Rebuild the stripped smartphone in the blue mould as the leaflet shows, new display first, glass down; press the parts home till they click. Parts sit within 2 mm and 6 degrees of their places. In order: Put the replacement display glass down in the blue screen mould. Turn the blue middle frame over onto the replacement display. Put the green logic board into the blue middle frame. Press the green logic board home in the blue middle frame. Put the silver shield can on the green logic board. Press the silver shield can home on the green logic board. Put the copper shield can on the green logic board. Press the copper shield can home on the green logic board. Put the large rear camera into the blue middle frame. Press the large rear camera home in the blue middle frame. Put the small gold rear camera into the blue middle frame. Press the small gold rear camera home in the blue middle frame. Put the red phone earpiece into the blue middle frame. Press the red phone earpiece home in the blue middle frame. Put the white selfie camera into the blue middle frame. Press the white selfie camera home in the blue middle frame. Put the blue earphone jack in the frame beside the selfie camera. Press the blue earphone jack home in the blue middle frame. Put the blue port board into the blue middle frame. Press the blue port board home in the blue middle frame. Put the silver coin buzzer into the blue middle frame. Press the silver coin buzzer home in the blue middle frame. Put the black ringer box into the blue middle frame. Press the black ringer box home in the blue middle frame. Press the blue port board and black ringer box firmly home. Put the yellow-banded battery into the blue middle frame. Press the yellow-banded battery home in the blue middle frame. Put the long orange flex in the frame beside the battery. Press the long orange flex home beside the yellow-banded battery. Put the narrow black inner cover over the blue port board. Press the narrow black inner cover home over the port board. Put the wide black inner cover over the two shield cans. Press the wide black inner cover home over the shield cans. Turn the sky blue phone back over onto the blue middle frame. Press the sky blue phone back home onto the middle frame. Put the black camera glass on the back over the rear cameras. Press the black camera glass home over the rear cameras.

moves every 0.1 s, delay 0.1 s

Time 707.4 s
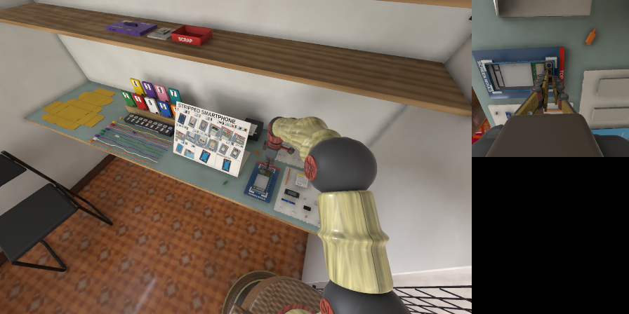C553 R544693380500600500537500593008e547566291

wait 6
R501501498
R501503498
R501504498
R501503499
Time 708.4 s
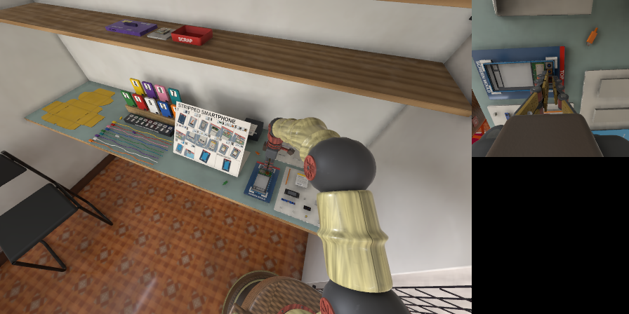C553 R544694380500600500537500593008e547567292

hold
R500500499
hold
R500499498
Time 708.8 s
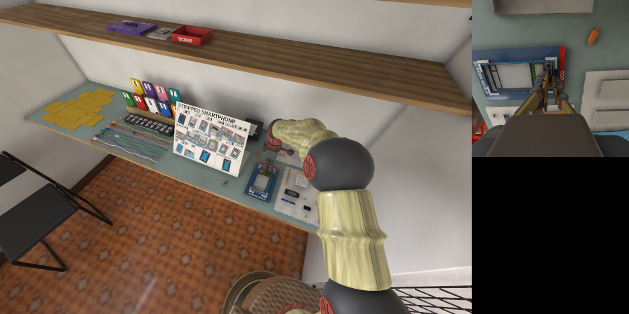C553 R544695380500600500537500593008e547567292

hold
hold
hold
R500498499500500500507
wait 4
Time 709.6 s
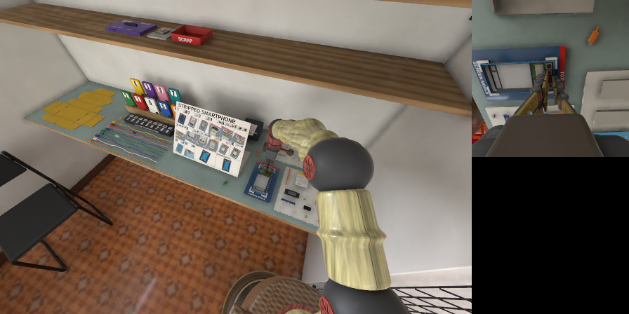C553 R544696380500600500537500593010e547567292

hold
hold
R500496498
R500493498
R501491499
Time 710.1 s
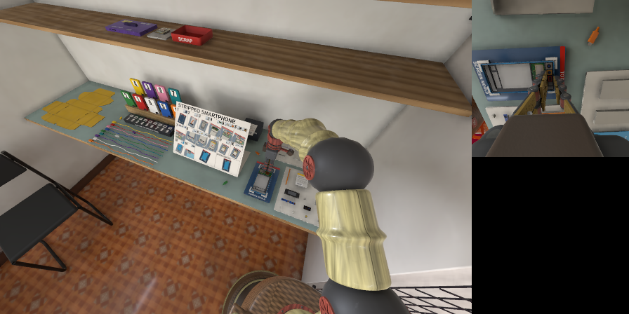C553 R544695380500600500537500593015e547567292

R501493499
hold
hold
R500498499500499500485
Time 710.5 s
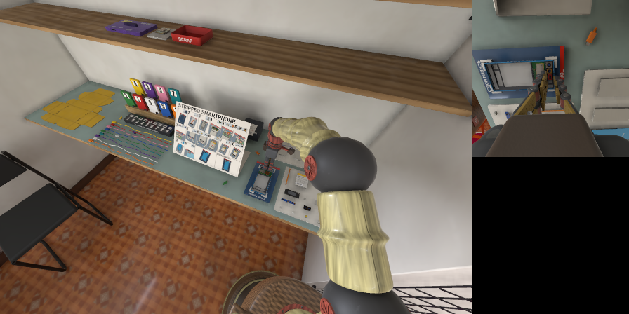C553 R544693380500600500537500593015e547566292

hold
hold
hold
hold
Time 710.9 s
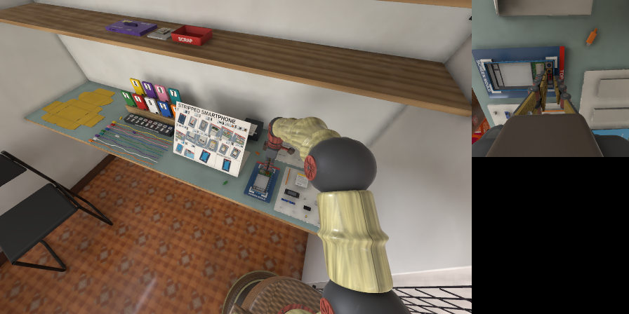C553 R544693380500600499537500593013e547566292

hold
hold
hold
R500498498
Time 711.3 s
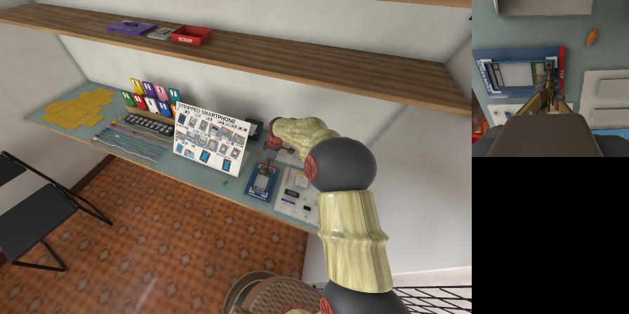C553 R544693380500600499537500593000e547566292

R500498496
R499499494501501500500
R499503495
R500508497500500500500
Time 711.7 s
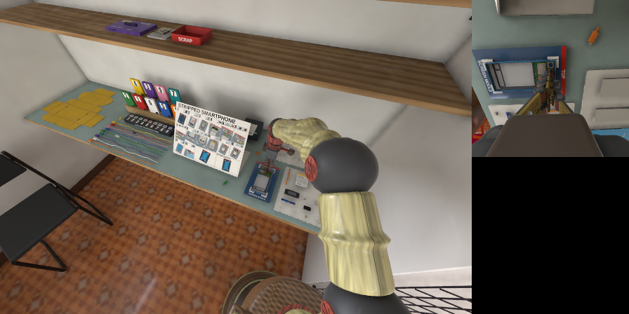C553 R544694379500600500537500593000e547566291

R501510499
R501509499
R500509499
R500514498
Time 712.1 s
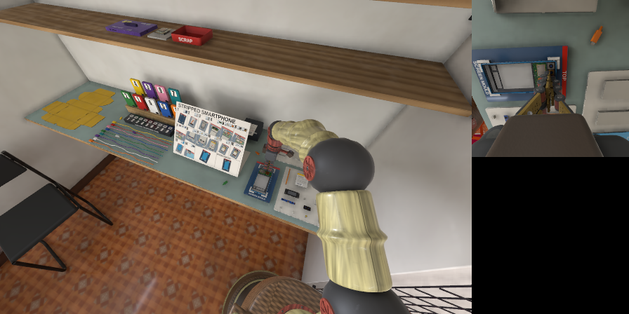C553 R544697379500600500537500593000e547567293

R500518498
R500521498
R500522498
hold
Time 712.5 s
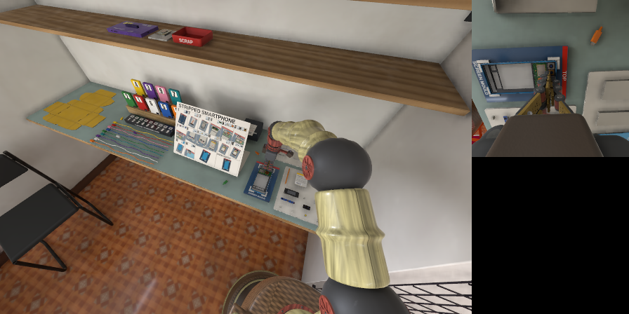C552 R544697382499600501537499593000e547569296

hold
R500508498
R500496498
R500488497
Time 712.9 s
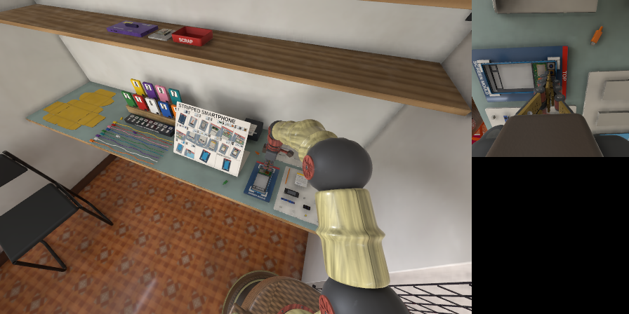C553 R544697381499600500537501593000e547568295

R501483495501500499520
R507480489
R513482483
R521488475
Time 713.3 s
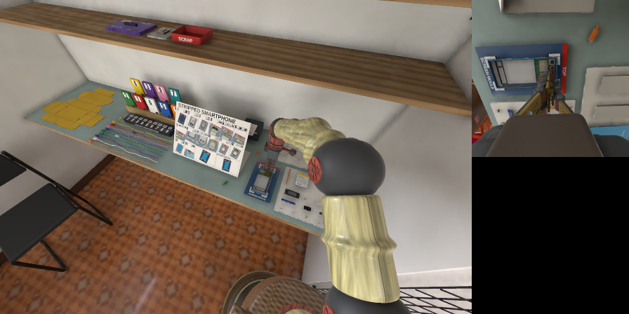C553 R546691377500600501537499593000e548564289

R527493467
R535496459
R539496454
R541498452
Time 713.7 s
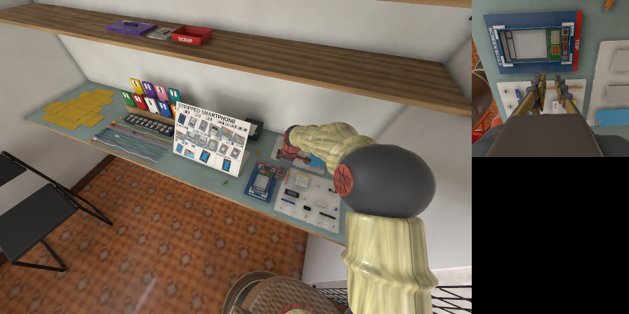C553 R558688362500600501537499593020e553556279

R541499452
R541499452
R542498452
R542499451
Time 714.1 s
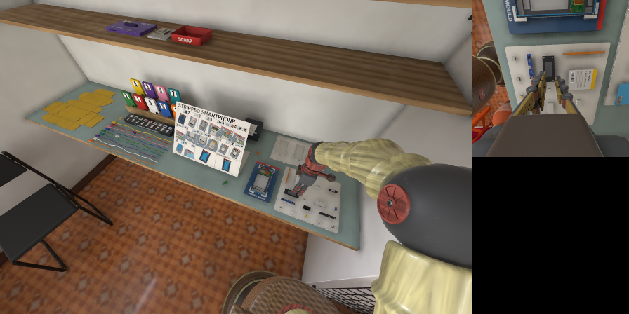C553 R576688342499600501537499593020e559550266

R542499451
R542499451
R541499453
R535499459
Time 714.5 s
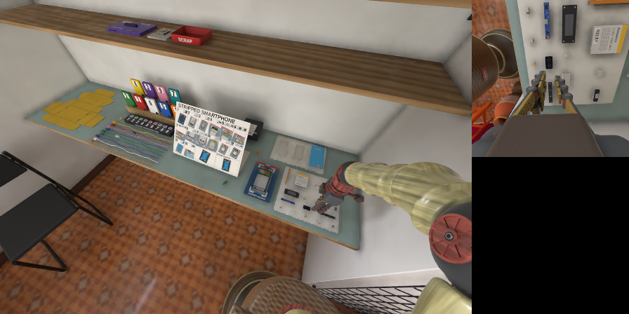C553 R594689321499600501537499593020e564546253

R529498466
R522499475
R516500482
R509502490
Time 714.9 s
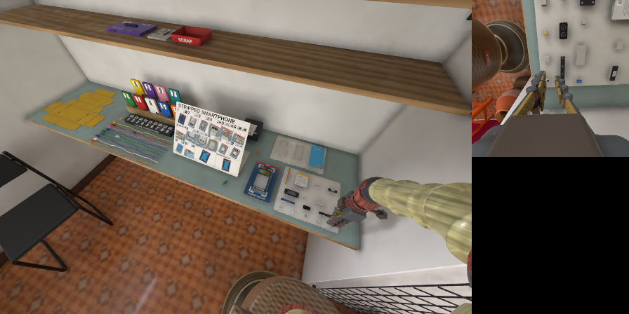C553 R605689308499600501537500593020e567544246

R503504496499500499500
R501504499
hold
R500500499
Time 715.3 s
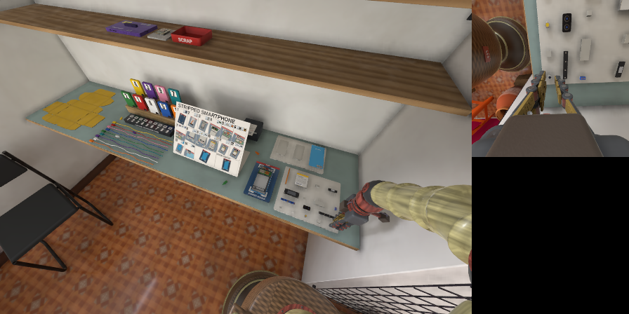C553 R607691306500600500537500593020e568545246

hold
hold
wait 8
R499505499
R498511499
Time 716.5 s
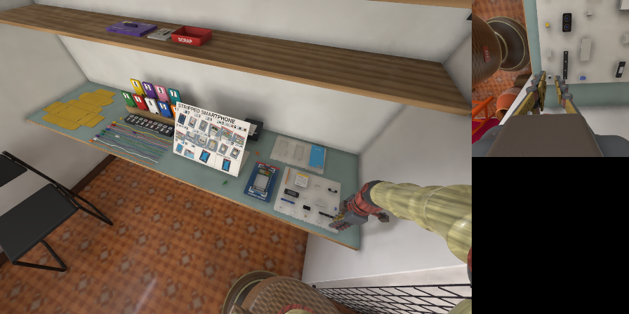C553 R607691306500600500537500593020e568545247

R498511499
R499508499
R500505498
R500503498
